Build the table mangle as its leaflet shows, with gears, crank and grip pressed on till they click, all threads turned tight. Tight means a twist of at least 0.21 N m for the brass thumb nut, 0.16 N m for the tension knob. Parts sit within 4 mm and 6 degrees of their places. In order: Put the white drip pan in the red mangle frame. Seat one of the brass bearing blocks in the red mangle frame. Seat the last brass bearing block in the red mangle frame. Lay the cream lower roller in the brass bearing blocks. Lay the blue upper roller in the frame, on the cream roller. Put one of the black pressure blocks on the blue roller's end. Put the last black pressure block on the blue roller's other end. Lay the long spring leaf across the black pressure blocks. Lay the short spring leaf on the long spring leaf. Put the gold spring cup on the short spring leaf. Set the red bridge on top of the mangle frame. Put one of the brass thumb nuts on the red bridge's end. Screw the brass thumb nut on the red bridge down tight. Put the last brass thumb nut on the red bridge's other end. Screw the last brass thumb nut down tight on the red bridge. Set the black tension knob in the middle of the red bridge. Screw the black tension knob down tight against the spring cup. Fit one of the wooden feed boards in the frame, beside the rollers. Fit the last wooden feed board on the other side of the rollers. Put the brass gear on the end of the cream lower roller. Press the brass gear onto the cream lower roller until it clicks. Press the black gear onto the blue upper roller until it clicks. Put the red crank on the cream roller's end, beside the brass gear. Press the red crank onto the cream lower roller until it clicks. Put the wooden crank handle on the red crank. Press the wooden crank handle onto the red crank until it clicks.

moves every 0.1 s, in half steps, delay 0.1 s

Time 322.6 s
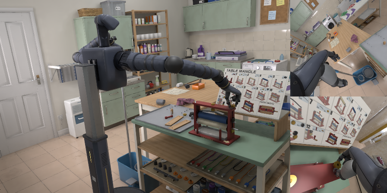C515 R625616595500600500600500507011t515529624i515565625m507543569r490540561l479539555e534542555 L441546774500600500426500433075t515498625i524408625m506408626r490460566l479460559e353538764

R500498500498592499500m500500497r500501497l500501498
R500498500498600499500
R500498500500602500500t501517495m500500497l500501498e543536566
R498498499500604500500m500501498r500501499
R498498499499604502500
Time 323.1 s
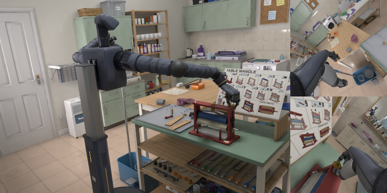C515 R625616595501600501572500430011t516528624i515564625m507543565r490541558l478540552e542550566 L441546774500600500426500433075t515498625i524408625m506408626r490460566l479460559e353538764

R498498499499600502500t501510497i502490497
R497498501499592502500t501501500i500499500m500499501r500499500l500500501
R497498501499582502500t501499500i500502500
R497498501499554502500t502498500i500503500
R497500503500518500500t502498500i500504500
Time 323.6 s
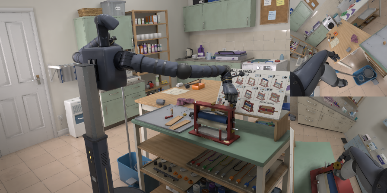C515 R625616595501600500492500400014t514526624i515565626m507543564r490540557l478541552e552557592 L441546774500600500426500433075t515498625i524408625m506408626r490460566l479460559e352538764

R497500501500472500500t501496500i500505500m500500502r500500502l500500501
R499500497500436500500t500497500i500505500m500500506l501499504e478490414
R498500495500416500500i500503500m500500506r500501505l500499503
R497500497499406502500i500501500m500500506r500499504l500500503
R499500502499402502500m500500504l500500503
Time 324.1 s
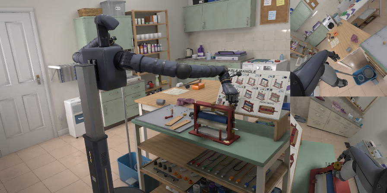C515 R625616595501600500523499403021t516522624i515572626m507543569r491540560l478540555e549555581 L441546774500600500426500433075t515498625i524408625m506408626r490460566l479460559e352538764

R501500503502400501500r500499503l500500502
R499500502502400501500m499501502l500500502
R498500499502400501500
R500500500502406501500r499501502l501499502
R501498498502414501500l501499501
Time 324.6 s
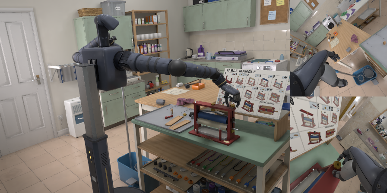C515 R624616595500600499592500460021t515522624i515572626m506544574r491539565l478540558e538546560 L441546774500600500426500433075t515498625i524408625m506408626r490460566l479460559e353538764

R501498498502420501500
R503498499503430499500
R503500499501438498500
R503498499501442498500
R503498499502444501500
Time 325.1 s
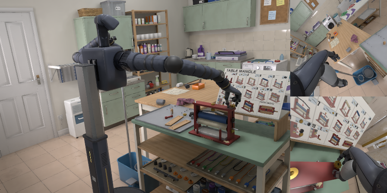C515 R624616595500600499596501529021t515522624i515572626m506544574r490540566l479539560e534541555 L441546774500600500426500433075t515498625i524408625m506408626r490460566l479460559e353538764

R503500499502442501500
R502500501500440500500
R501498503501450498500
R498500504503472499500
hold
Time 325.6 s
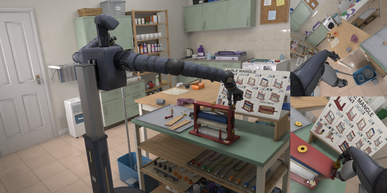C515 R625616595500600500569500572021t515522624i515572626m506544574r490540566l479539560e536545558 L441546774500600500426500433075t515498625i524408625m506408626r490460566l479460559e352538764

hold
hold
R501500498498492499500t500505500i500494500
R501500498498486499500
R500500500500492500500i500494500
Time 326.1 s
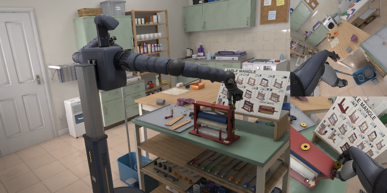C515 R625616595501600500565500576020t516523624i515571626m506544574r490540566l479539560e537546559 L441546774500600500426500433075t515498625i524408625m506408626r490460566l479460559e353538764

R500498500500506500500t500504500i500494500
R500500500500528500500t499503500i500494500
R498500499500550500500t499501500i499499499
R498500499500560500500t501506499i501492498m500500499r500500499
R499500497500560500500t502513496i502485495m500500497r500500497l500500497
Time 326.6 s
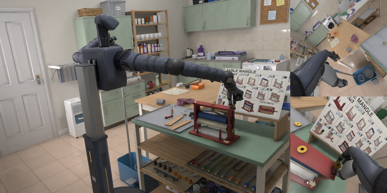C515 R625616595500600500576500565013t514527624i515566626m506544574r490540566l479539560e535544557 L441546774500600500426500433075t515498625i524408625m506408626r490460566l479460559e353538764

R501500498500558500500t503518494i503479493l501500497
R500500500500558500500m500500497r500500497
R498498499500560500500t502516495m500500497r500500497l501501497
R498498499501568498500m500500497
R500498500501576498500m500500497r500500497l500500498
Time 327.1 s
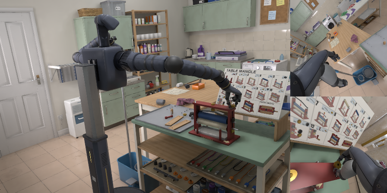C515 R625616595500600500599500516011t515529624i515565625m506544570r490540562l479539556e534542555 L441546774500600500426500433075t515498625i524408625m506408626r490460566l479460559e353538764

R500498500500584500500m500500497r500501497l500500498
R500498500500594500500e534528543
R500498500500600500500m500500497r500501498l500501498
R500496500498600499500
R498498499500600500500i503482494m500500497r500501498l500501498
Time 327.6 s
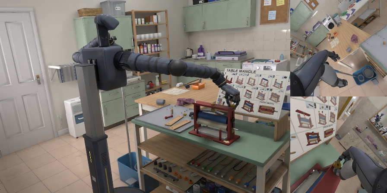C515 R625616595501600501580500440011t515528624i515564625m506544566r490541558l478540553e540548564 L441546774500600500426500433075t515498625i524408625m506408626r490460566l479460559e352537764

R498498499500602500500i503483494
R498498499499598502500t501508498i501492498m500501500r500501500l500501500e542524601
R499498502499590502500t501500500i499500500m500500502r500499501l500499501
R499496502500574500500t500499500i499502500l500499501
R497498501500544500500t501498500i500503500
